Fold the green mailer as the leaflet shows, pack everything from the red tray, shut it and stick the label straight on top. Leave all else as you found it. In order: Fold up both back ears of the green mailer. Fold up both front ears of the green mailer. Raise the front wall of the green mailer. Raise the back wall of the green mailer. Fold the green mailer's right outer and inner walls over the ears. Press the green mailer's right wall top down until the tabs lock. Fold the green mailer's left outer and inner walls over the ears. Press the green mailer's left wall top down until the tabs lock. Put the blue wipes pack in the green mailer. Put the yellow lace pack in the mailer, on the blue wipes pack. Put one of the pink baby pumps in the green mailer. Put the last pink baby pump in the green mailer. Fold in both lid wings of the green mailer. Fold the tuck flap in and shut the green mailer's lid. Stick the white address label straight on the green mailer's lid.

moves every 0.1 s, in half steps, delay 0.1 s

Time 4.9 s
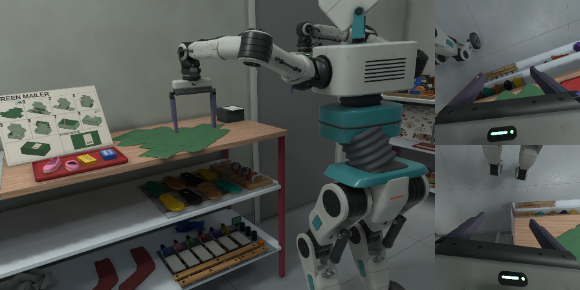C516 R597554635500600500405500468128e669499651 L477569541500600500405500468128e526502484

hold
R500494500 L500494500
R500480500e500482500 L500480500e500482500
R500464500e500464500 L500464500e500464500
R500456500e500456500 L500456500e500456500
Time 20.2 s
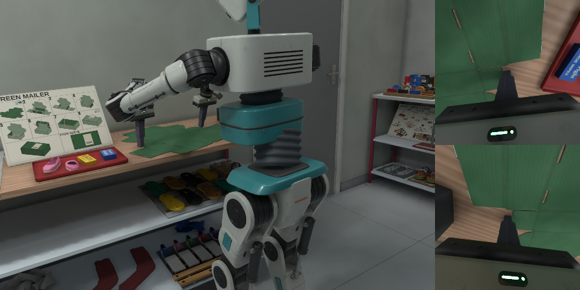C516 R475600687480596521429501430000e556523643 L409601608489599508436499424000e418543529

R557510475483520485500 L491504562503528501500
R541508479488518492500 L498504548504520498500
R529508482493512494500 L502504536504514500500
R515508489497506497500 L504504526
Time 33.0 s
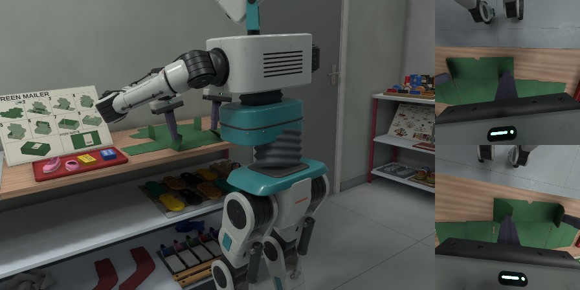C516 R491587620482598488415478452000e575515648 L450588588512599509427514433000e413541516

R424478510474574500540e458496493 L488500451488416496500e497494471
R421490509474578500540 L503506460490414496500e499500470
R418502506473576498540 L512510465491412495500e502504473
R415514503471574497540 L518512469491414495500
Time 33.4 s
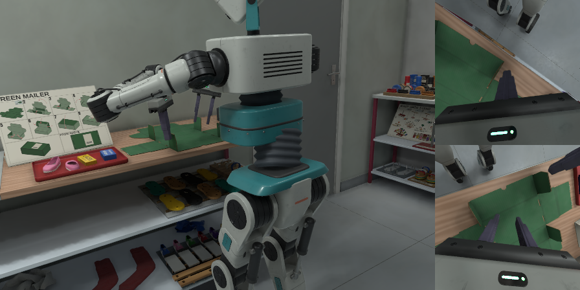C516 R476581622475595482403475506054e567513647 L446587577509599507479508403000e411539506

R416526500470570495535 L521514472491416493500
R419534497470566495500 L519512477493422494500
R420534496472562496500 L514508481494440496500
R428532497475558497500 L510506487497462497500
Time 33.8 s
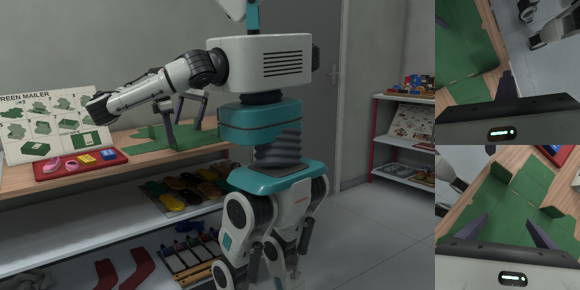C516 R457586622468591476420487559110e554519643 L450590571509599506540502408000e412541502

R445526499481542497500 L504504494499482498500
R467516498488526498500
R485506500496514500500
R496502502
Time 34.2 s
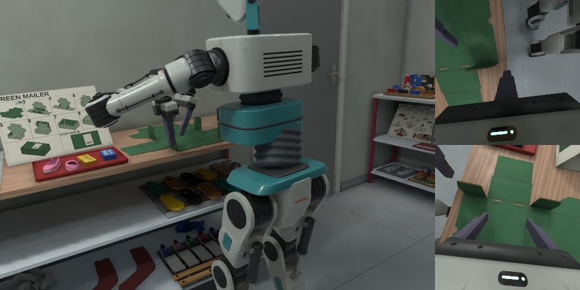C516 R445591621462589474443500582110e546523638 L451590569509599507556501417000e412541500

R500502500501500502500
hold
R500500500
R497502499
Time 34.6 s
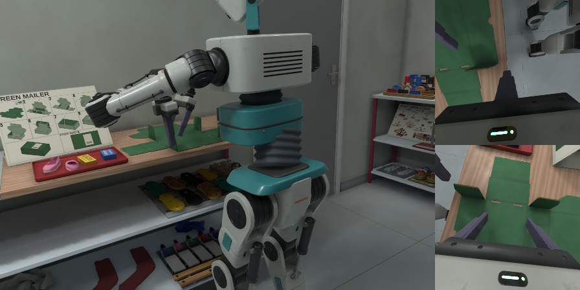C516 R445591622461588474445500583110e546523638 L451590569509599507556501417000e412541500

R481514491 L503500503
R467528483 L506502504
R472534485 L507504508498500501500
R489530494 L512506513
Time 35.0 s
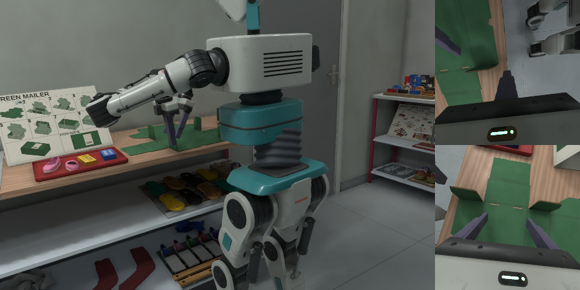C516 R441594620461588474445500583110e542525636 L452590570509599507556501417000e412542501

R502526499 L517508519
R504524500 L517510521500502500500
R506522500 L507510521
R506528500 L495508519
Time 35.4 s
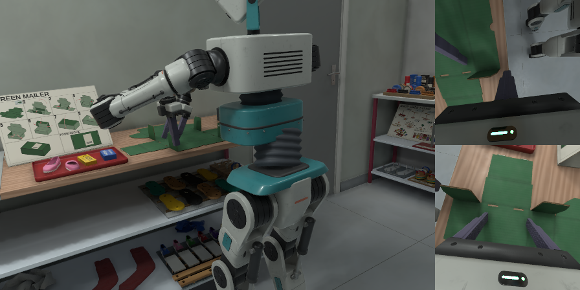C516 R440599619460588474445500583110e541528634 L455592573509599506555500417000e413544507

R508530499 L490502517
L490496517
L488488518
L488480518
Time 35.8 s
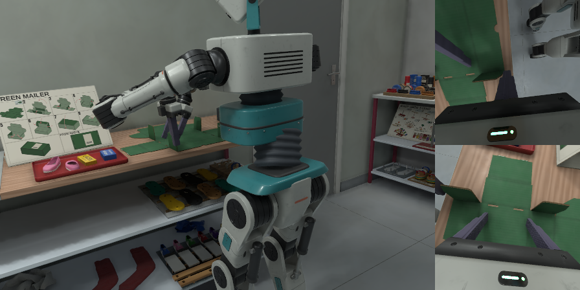C516 R440599619459587474445499583110e541528634 L454592577509599506555500416000e414545509

L484472524503500497500
L481470527504500494500
L477468533506498493500
L473468539508498494500
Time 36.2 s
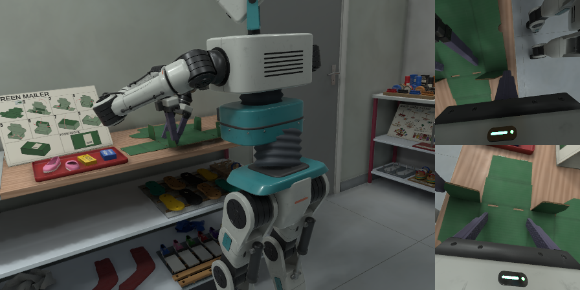C516 R440599619459587474445499584109e541529635 L452587580512599505554498416000e413543512

L469472545510498494500
L468478548508500493500
L467486550508500493500
L465492551508498493500
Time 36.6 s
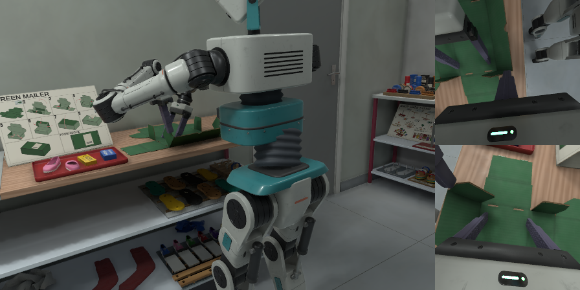C516 R440599619459587474445499584109e541529635 L447581588517598510554499416000e413541515

L466500549506498493500
L467508546507500495500
L475516538
L481518527
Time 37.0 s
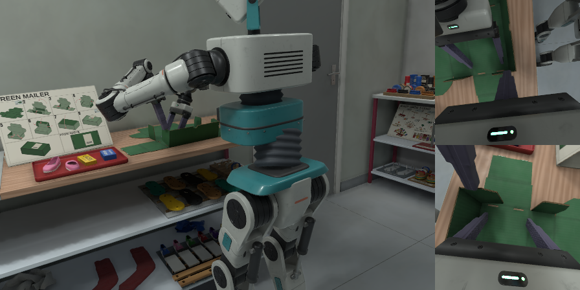C516 R440599619459587474445499584109e541529635 L440580598523596514554499416000e414541519

L488516513
L494514502500498500500
hold
hold
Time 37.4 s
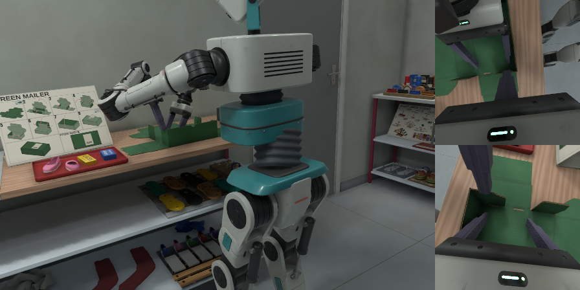C516 R440599619459587474445499584109e541529634 L438582602523596515555500416000e414541521

R503510501 L501512497
R501486508 L503514497
R519450520501500497500
R539416532
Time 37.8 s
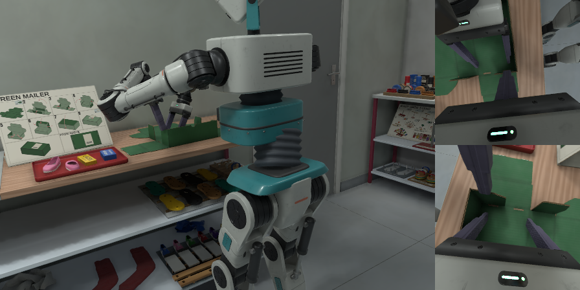C516 R440598619461588474445500583110e541528634 L438582602523596516555500416000e414541520

R558404537497500499500
R564406534
R564424513
R557448487
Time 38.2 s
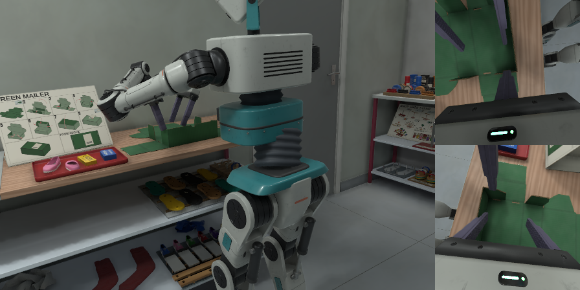C516 R451578627460588474445500584110e553518642 L438582602523596516555501416000e414541520

R543480467
R523508456
R488548455498500496500
R455576460
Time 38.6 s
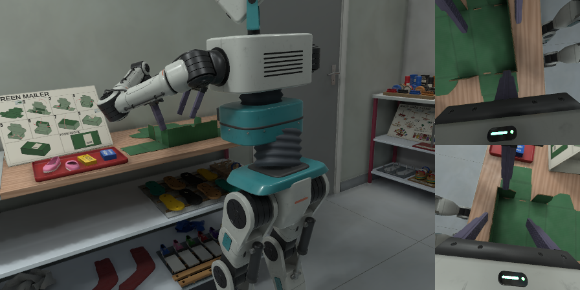C516 R460573621461588474445500584110e562514645 L438582602523596516555501416000e414541520

R441586466e435536473
R439582473
R448572485
R461560494501500502494
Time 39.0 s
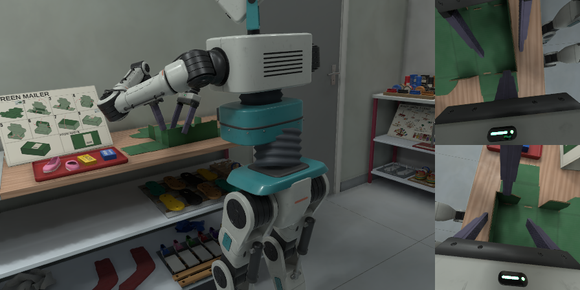C516 R450589613462589473445502584110e549522640 L438582602523596516555501416000e414541520

R479546502
R493534505 L501512497
R502524504 L500500500
R507528501 L492486507496500502530
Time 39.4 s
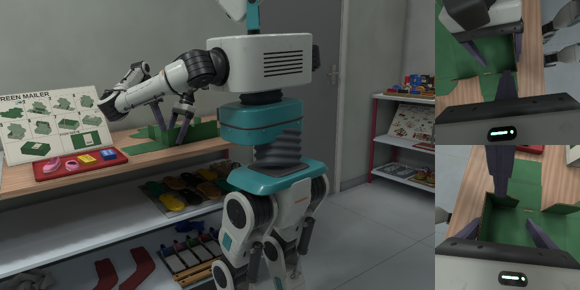C516 R444598613460588474445500584106e544527637 L438582602523596516555501416000e414541520

L471472518494502507500
L446468533491500515540
R507528501 L432486550492500516540
L427506565493500516540e516464560
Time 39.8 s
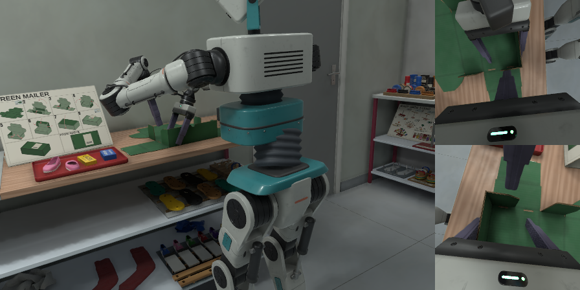C516 R444599613459588474445500584107e545528637 L432577605518598512555500416000e415537527

L427526571498500516540
L432536576500500515540
L439550573502500516531
L449558571507498517500
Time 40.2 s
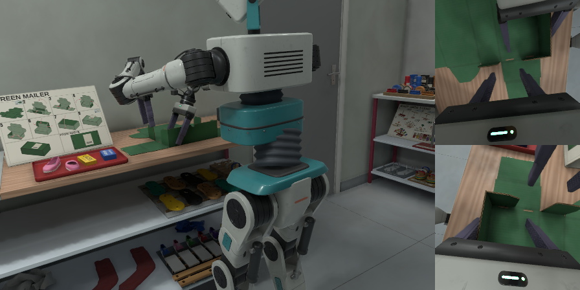C516 R444599613459588474445500584106e545528637 L418580620508599508554503416079e420530542

L475566564511498515500
L501568556512500513500
L517550543508500510500
L522526528
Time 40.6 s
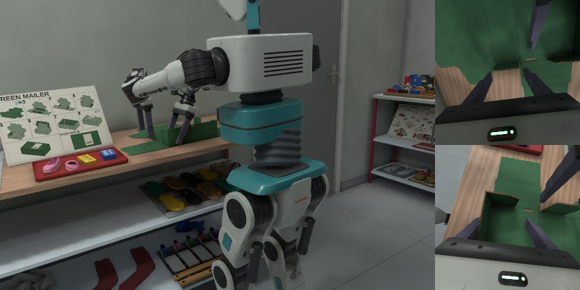C516 R444599613459588474445499584106e545528637 L412593633497599514554513417090e427533550

L514510514
hold
hold
hold
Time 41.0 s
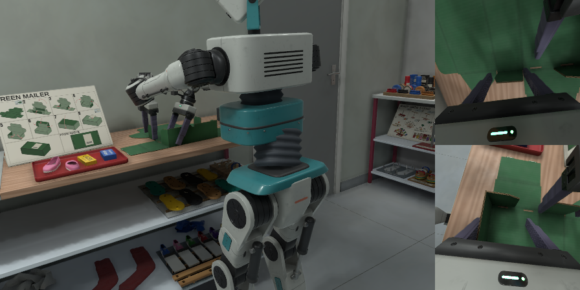C516 R444599613459588474445499584106e545528637 L416596636495599515554516417090e429535552

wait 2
L497504503
hold
L497504503
hold
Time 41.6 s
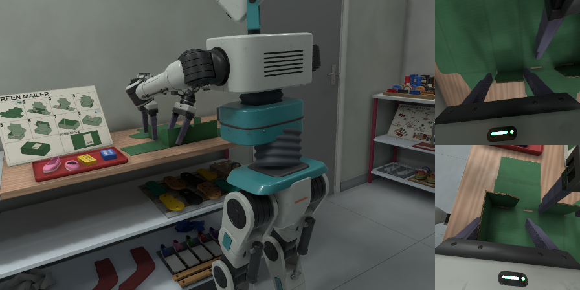C516 R444599613459588474445499584106e545528637 L416596637495599516554516417090e429535552

hold
L502504488
L507504475501500497500
R507528501 L509504475
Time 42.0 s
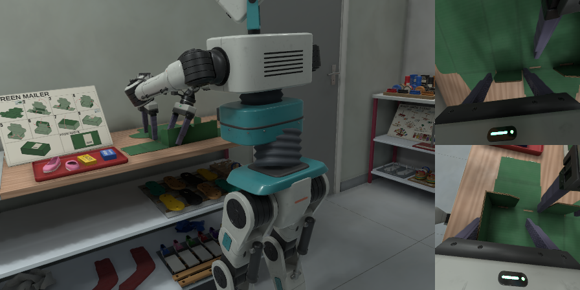C516 R444599613459588474445499584106e545528637 L416596635495599516554516417090e429535551

L509502481e483502481
L510496483495500498500
L511486485491500495500
L514476481489502489500
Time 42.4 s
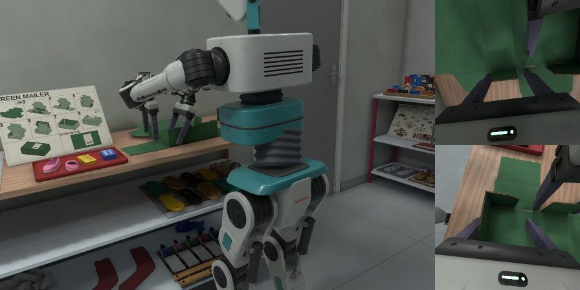C516 R444599612459588474445499583106e545528637 L417594631496599516555516418092e425536546

L517466478488502486500
L520466470484502483500
L524468464482502482494
L526474459482502482500
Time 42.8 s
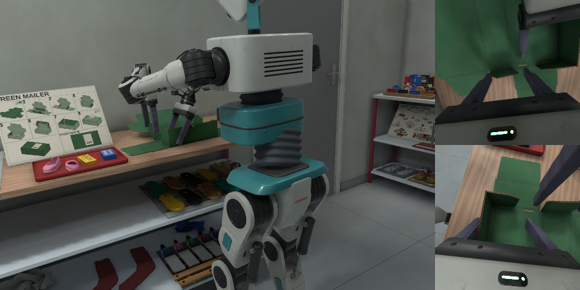C516 R444599612459588474444499583106e545528637 L420585628504599510555506417092e425532547

L526480457484502483491
L527490456488500486500
L529500454491500489500
L529510454495500493500
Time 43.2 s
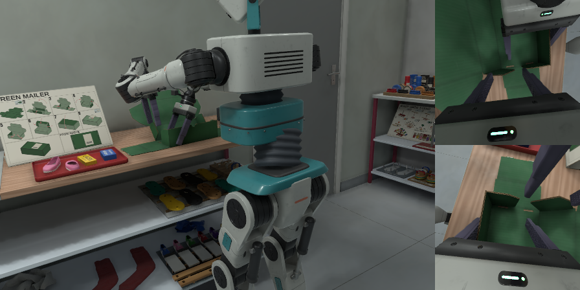C516 R444599612459588474444499583106e545528637 L426579620513599504555496417084e423531545

L526516457497500497500
L520520466497500499500e486516467
L515520474497500499500e489510474
L508522484500500500500
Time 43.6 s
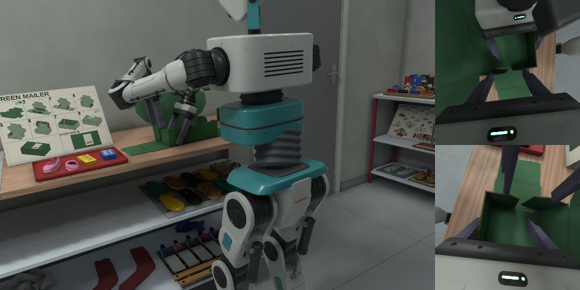C516 R444599612459588474444499583106e545528637 L431580612513599506555498416083e419535537

L503524492501500502500
L500526496500500500500
L498530496497500499492
L498534496
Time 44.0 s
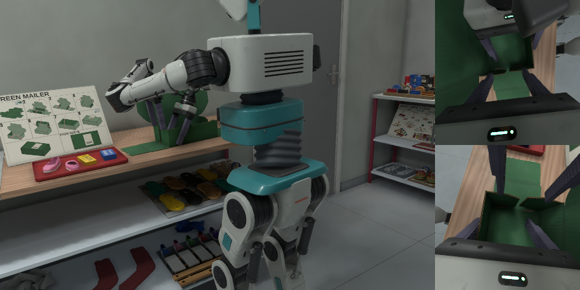C516 R444599612459588474444499583106e545528637 L432581610511599510555503416082e417536532

L498536496493500499484
hold
hold
hold
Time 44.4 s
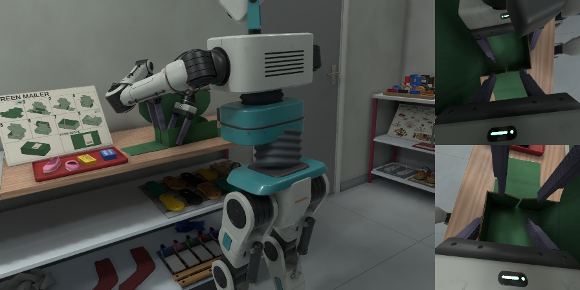C516 R444599612459588474444499583106e545528637 L433582609513599508554500416067e417537532

hold
hold
R506510500498500494506 L497532499
R514496498498498494500 L500532494
R536490509
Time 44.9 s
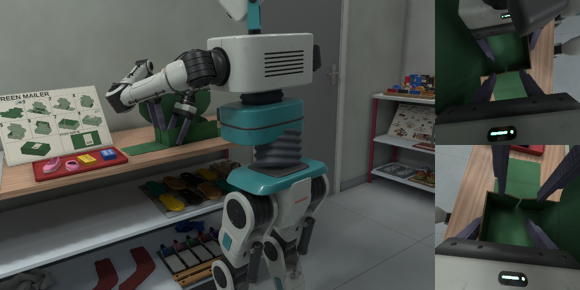C516 R444599612459588474444499583106e545528637 L433582609513599508554500416067e417537532

R554484527 L500532494
R563474543
R567458548
R564436545
